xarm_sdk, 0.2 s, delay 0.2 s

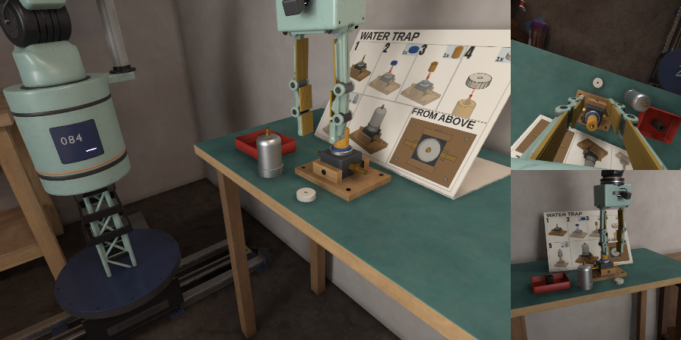R 810 378 135, 0 0 -100, -98 -18 0, 58. Camera 1244 -15 330, -78 45 -43, 53 84 -9
arm.set_servo_cartesian([810.3, 378.3, 135.4, -179.8, 0.2, -79.8])
arm.set_gripper_position(282)

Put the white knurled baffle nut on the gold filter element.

arm.set_servo_cartesian([816.3, 335.8, 71.3, -179.9, 0.1, -86.2])
